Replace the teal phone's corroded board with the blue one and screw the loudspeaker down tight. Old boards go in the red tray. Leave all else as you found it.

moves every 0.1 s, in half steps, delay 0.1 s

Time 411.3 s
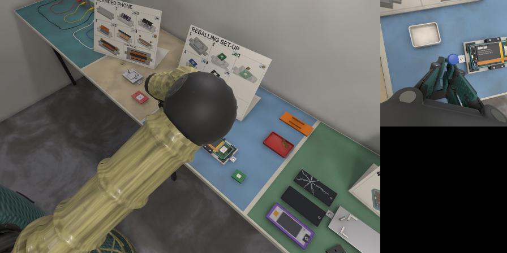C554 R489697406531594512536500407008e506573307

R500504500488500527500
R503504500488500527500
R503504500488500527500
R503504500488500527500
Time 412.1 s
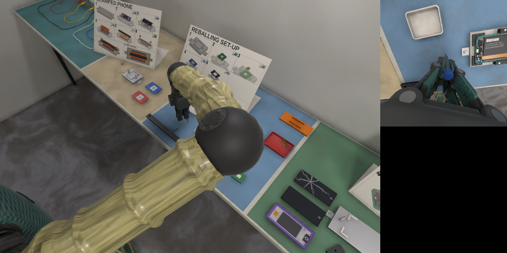C554 R490696406501600501536500407008e515584302

R501508499
R500486500
R501464499
R511448483
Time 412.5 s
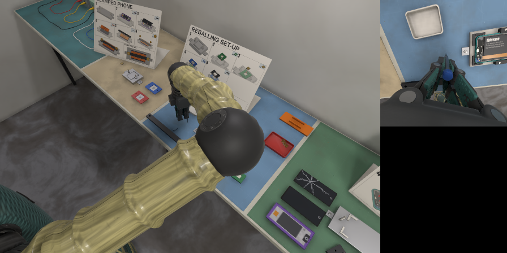C554 R490694406500600500536500407008e515582300

R528450455
R545466433e529496418
R557484417e537510404
R555494417e532512410
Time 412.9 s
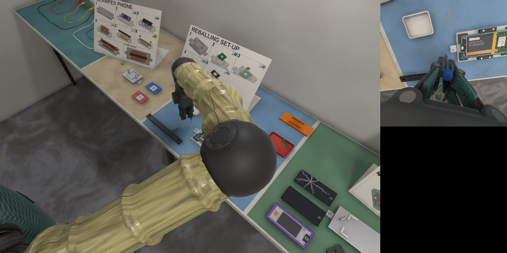C554 R497685395500600501536500407008e521581283

R543496433e522512425
R525496458
R511498483
hold
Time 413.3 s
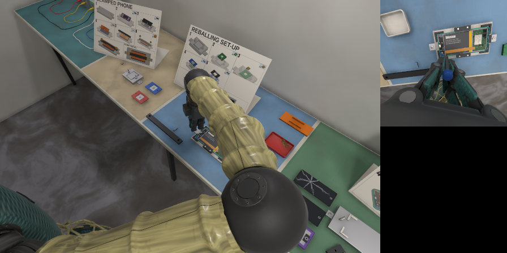C554 R505684383500600501536501407008e524583272

R499500501
hold
hold
hold
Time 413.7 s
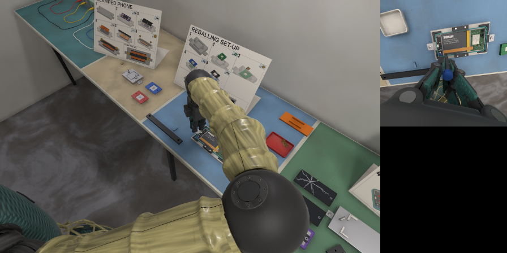C554 R505684383500600500536500407008e524583272

R497520500
R496538499
R497530497
R499510499
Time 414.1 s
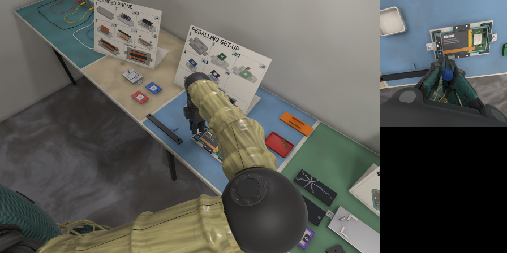C554 R505689383500600500536500407008e524584274

hold
hold
hold
hold
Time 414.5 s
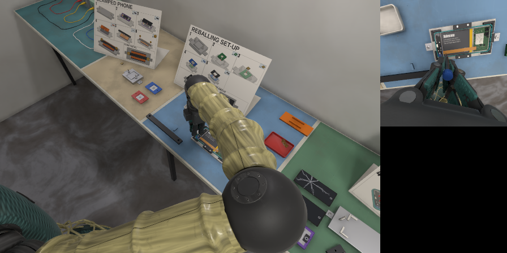C554 R505690382500600500536500407008e524584274

hold
R500500500500494500500
R504500498500460500500
R510500498500422500500e516528488
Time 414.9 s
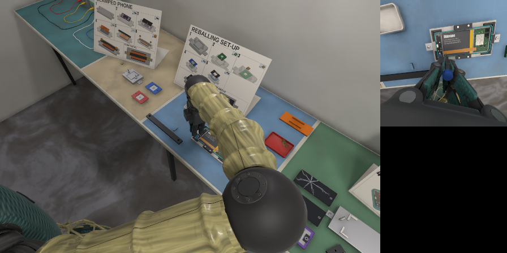C554 R505690382500600500548500412008e525585273

R513500498500404500500e519534485
R516500501500402500500e516532488
R517500505500402500500e514530494
R516500506500410500500e511526497
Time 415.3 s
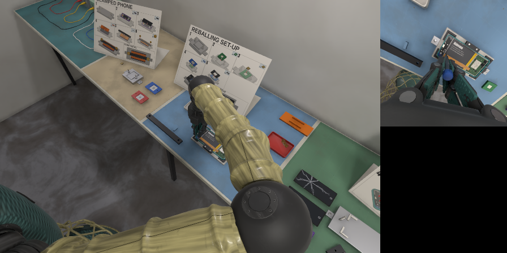C554 R509690383500600500594500466008e529592271

R510500504500444500500
R504500501500480500500
hold
hold
